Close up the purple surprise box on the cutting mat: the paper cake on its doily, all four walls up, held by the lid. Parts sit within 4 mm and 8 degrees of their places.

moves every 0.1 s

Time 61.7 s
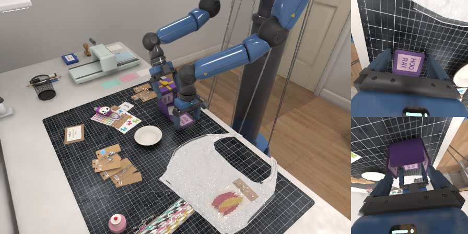C541 R495652463533582453582500557094e539582534 L511672440501600499418500443094e582578448

L500503500
R500503500500500500481 L500504500500500500481
hold
hold
hold
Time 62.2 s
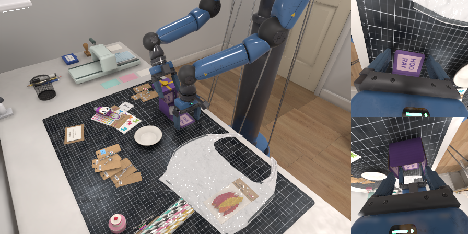C541 R495652463533581452582500557075e539582534 L511672440500600499418500443087e582578448

hold
hold
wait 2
L500501500
L500499500
L500497500
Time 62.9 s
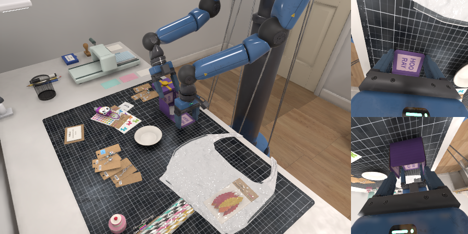C541 R494652463533581452582500557075e539582534 L511672440501600499418500443079e582578448

L499494500
L499491501
L498488503
L496486505
L494486508500500500500
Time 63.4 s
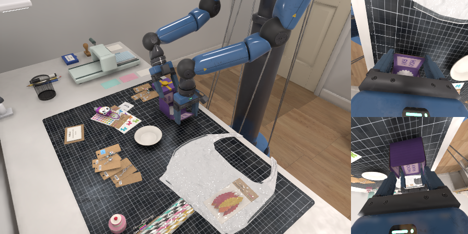C541 R495652463533581452582500557075e539582534 L510666441501600499418500443079e584579449

L492487510
L491488512
L492492511
L494496508500500500515
L496499505
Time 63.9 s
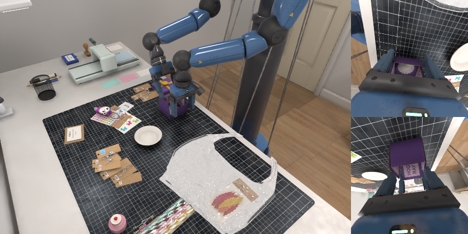C541 R495652463533581452582500557075e539582534 L507661446501600498418500443079e582578450

L498500502
hold
hold
hold
L501499498
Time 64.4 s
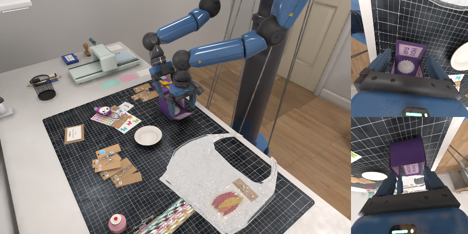C541 R495652463533581452582500557075e539582534 L507661446501600499418500443094e582578450

L506495491
L512492483501500501460
L519496474501500501460
L521504470501500500460
L514516480500500500460
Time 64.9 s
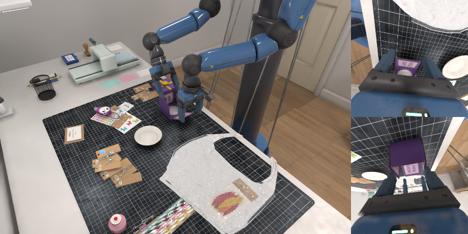C541 R495652463533581452582500557075e539582534 L515661435500600500418500443068e590580448

L503523494500500500460
L497513504500500500469
L494498508501500501500
L493490510504500503500
R502503501 L492488512508500505500
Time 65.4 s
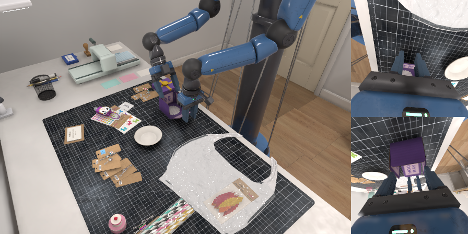C541 R494652463533581452582500557075e539582534 L513663438497600505418500443030e590580448

L489488516511500507500
L486489519512500508500
L485492520512500509500
L485494521512500509500
L485497521513500509500
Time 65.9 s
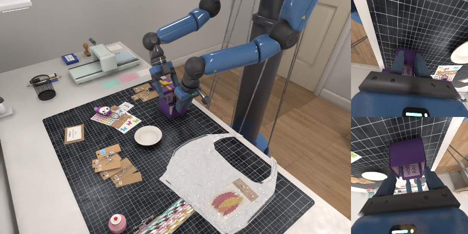C541 R495652463533581452582500557075e539582534 L506658449481595527418500443030e592581448

L486500520513500508500
L487504519513500508500
L487508518512500509500
L488512516509500507500
L490515514507500504500
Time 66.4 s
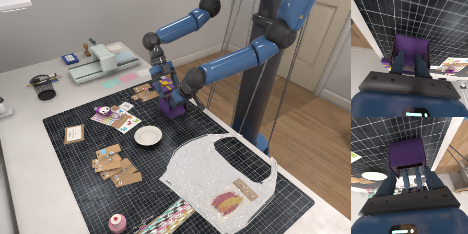C541 R495652463533581452582500557075e539582534 L499663459469583545418500443030e589580447

L493516510504500502500
L495515506
L498512503
L499509502
L500506501
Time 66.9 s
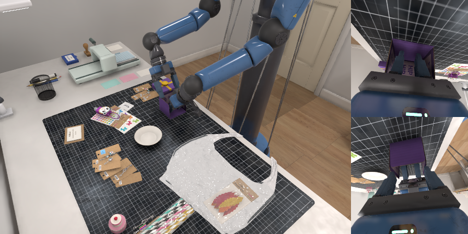C541 R495652463533581452582500557075e539582534 L497669461468582547418500443030e582578446

hold
hold
hold
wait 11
L500496500
L501488499
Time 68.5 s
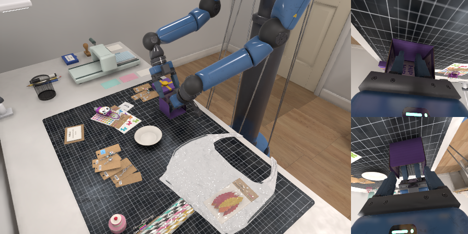C541 R495652464533581452582500557075e539582534 L497669461468582547418500443030e583578446

L503478495
L507473490
L510475484
R501501500 L512478482
R501492500 L508478488
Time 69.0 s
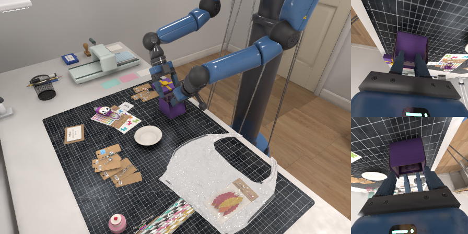C541 R495652464533581452582500557075e539582534 L501656455467582547418500443030e593581447

R500480501501502500480 L504477492500499500525
R498473504505512500500 L505481479500492499500
R496471507508523501500 L509487461500484498500
R495468509510529501500 L512487448500479498500
R494467510511532501500 L514486441500476498500
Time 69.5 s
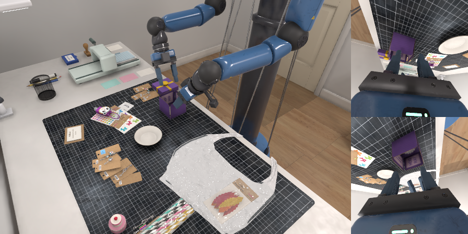C541 R493638466518587454595496530055e547581540 L505646439460583540431502427051e600582448

R494466511512533500500 L514486437500474498500
R494466511512533500500 L514486436500474497500
R493467512511533500500 L513486436500475497500
R494468512511531500500 L513486436500475497500
R496474510509525500500 L515486436500474497500
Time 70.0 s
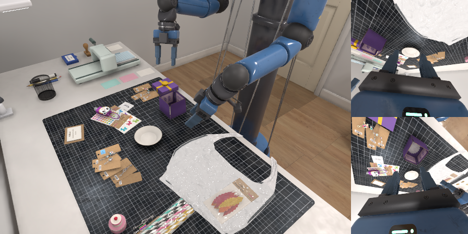C541 R490619473493596471595497469055e549580545 L513638404450585518473505404055e602582446

R497482506506518500500 L516485436499474497500
R499491503503509500500 L516485436499475497500
R500498501501503500500 L515485436500475498500
L516486436500474498500
L516486437499474497500
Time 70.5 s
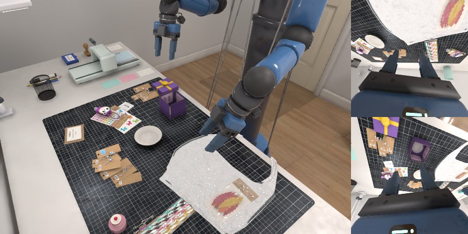C541 R489614475488597478588500452055e547581544 L522630369451587494522506403055e598580437

L517485437499475497500
L517485438500475497500
L516486440500476497500
L516486441500476497500
L517486442500476497500
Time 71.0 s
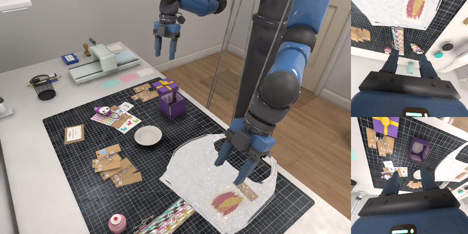C541 R489614475489597478588500453055e547581544 L532622335463589474564504423055e591575421

L517486444500477498500
L516486445499478498500
L516486448499478497500
L513489459500483498500
L508492472500489499500
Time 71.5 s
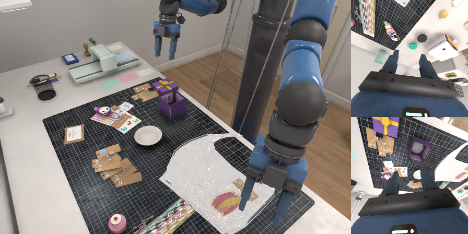C541 R489614475489597478588500453055e547581544 L540615307480591463589501454055e585564402

L504496487500494499500
L501498497
hold
hold
hold
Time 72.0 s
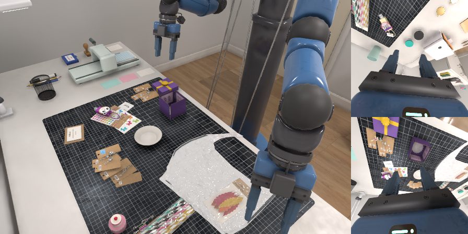C541 R489614475489597478588500453055e547581544 L541614303483591462591500459055e584562399

hold
hold
B500501496
B502503485
B504506470
B506510456
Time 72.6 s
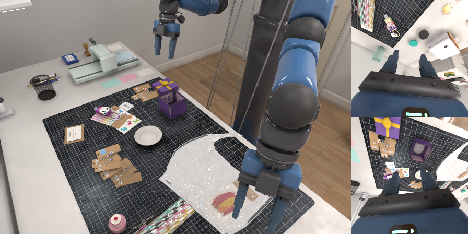C541 R488614478487597479586500449055e549581544 L533614304481591462589500455055e579562398

R499500499 B507513444
L500501499 B509514436
B509514432
B509515431
B509514434
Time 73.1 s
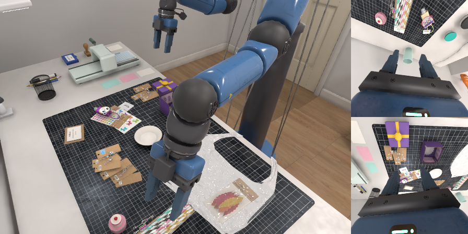C541 R485614493483597483571500430055e561581543 L487614314473591468576500435055e555562394

B508512442
B506510453
B504507466
B502504481
hold
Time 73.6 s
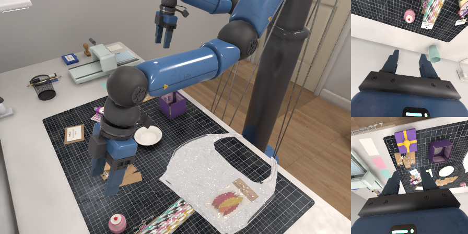C541 R485614504480597485559500419055e568581541 L458614327468591473564500423055e538562395

hold
hold
hold
hold
hold
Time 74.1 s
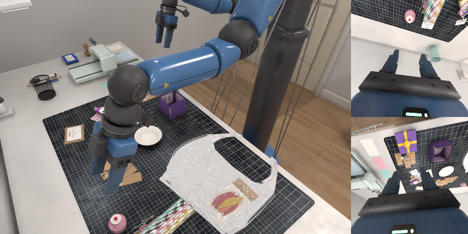C541 R486614504480597485559500419055e568581541 L459614327468591473564500423055e538562395

R500503500e500503500 L500503500e500503500
R500509500e500510500 L500509500e500510500
R501517500e500517500 L501516500e500517500
R500522500e501520500 L500522500e500520500
R500525500e502520501 L500526500e500520500
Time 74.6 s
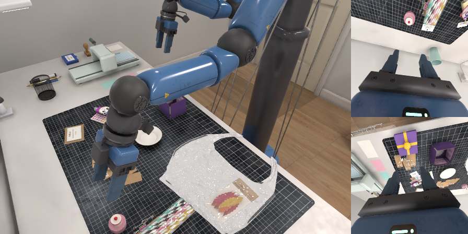C541 R486621504480597485559500419055e568587541 L459621327468591473564500423055e538568395

R500523500e501520500 L500523500e500520500
R500521500e500520500 L500521500e500520500
R500519500e500520500 L500519500e500520500
R500519500e500520500 L500518500e500520500
R500519500e500520500 L500519500e500520500
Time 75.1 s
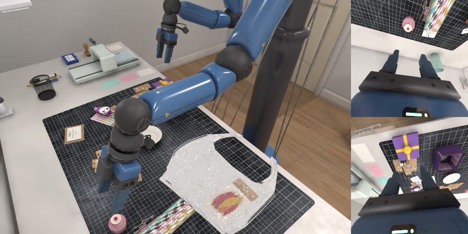C541 R486633504480597485559500419055e568598541 L459633327468591473564500423055e538580395

R500519500e500520500 L500519500e500520500
R500519500e500520500 L500519500e500520500
R500518500e500520500 L500518500e500520500
R501515501e499520500 L500515501e500520500
R501508501e499515499 L500508501e500515500
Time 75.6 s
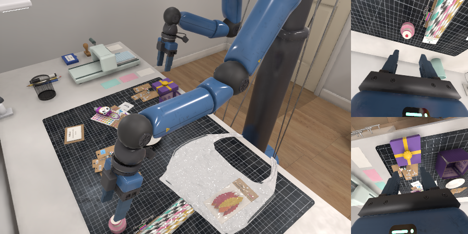C541 R486643504480597485559500419055e568609541 L458643327468591473564500423055e538591395

R500502500
hold
hold
hold
R500509500 L498510502
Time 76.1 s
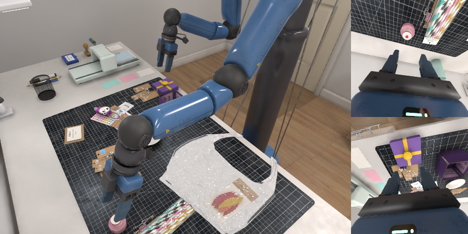C541 R486644504480597485559500419055e568611541 L458644327468591473564500423055e538592395

R500519501 L495521504500501500500
R501529502 L493529505
R501535502500501500500 L493532505500501500500
R500532501 L496528503
R500525500 L499522501
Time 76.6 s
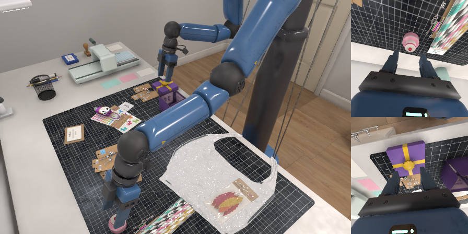C541 R486659505480597486558500419055e571610542 L455659329468591474563500422055e536590394

R501519500 L500519500
R501514501 L500515500
R500507501 L500508500
R500502500 L501503501
hold
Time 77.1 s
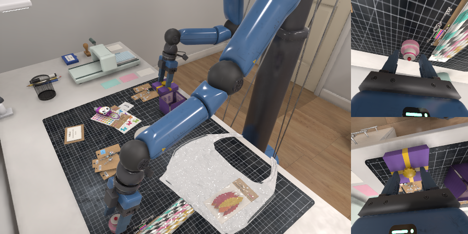C541 R486665505480597486558500419055e572610542 L455665329467591474563500422055e534588393

R501500500500500500473 L501500500500500500472
hold
L500500500
hold
hold
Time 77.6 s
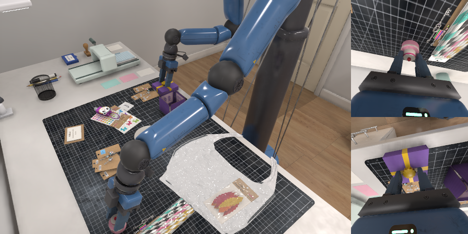C541 R486665505480597486558500419035e572610543 L456665329467591474563500422029e534588393

hold
hold
hold
R500490500 L500488500
R500481500 L500475500
R500474500 L501462502500501500500
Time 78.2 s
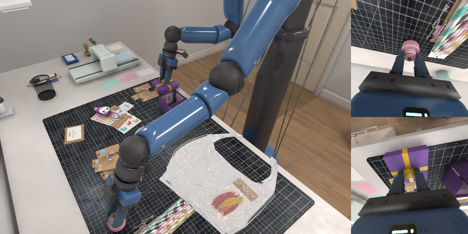C541 R486661505480597486558500419031e572610542 L455660329467591474563500422029e536590394

R500471500 L502454507500503500500
R500469500 L506460524500508500500
R500470500 L511472541500514500500
R499475501 L514486552500518500500
R500480501 L515496558500521500500
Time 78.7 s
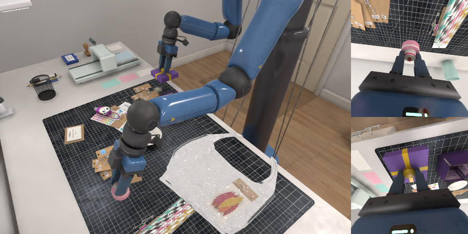C541 R486646505480597486558500419031e569610541 L460642345463591480547500412029e545600404

R500489500 L516501560500522500500
L517502560501521500500
L517501560501521500500
L517501561500522500500
L517501561500522500500
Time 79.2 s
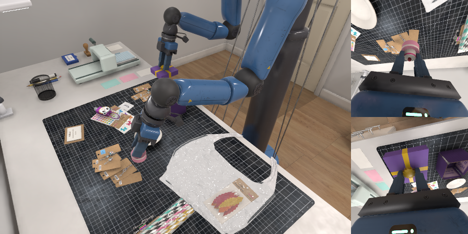C541 R486643505480597486558500419031e568611541 L469642378458591496509499400029e561609419

L518501561501521500500
L518501560501521500500
L518502560500522499500
L518502561501522499500
L518501560501521500500
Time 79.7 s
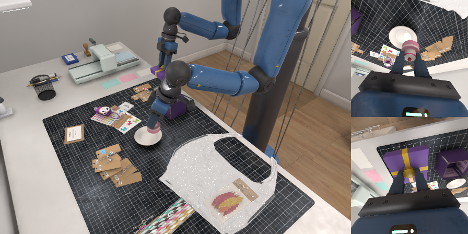C541 R486643505480597486558500419031e568611541 L479643411460591513469500405029e575612429

L518500560501521500500
L518501560501522500500
L518501560501522500500
L519501559501521500500
L519501558500521500500
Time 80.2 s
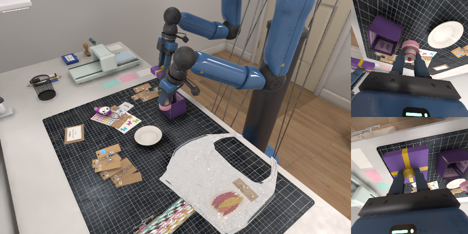C541 R486643505480597486558500419031e568611541 L489643444468591528434500425029e584612431

L518501555500520500500
L513500542501515500500
L509500528501510500500
L505501515501506500500
hold
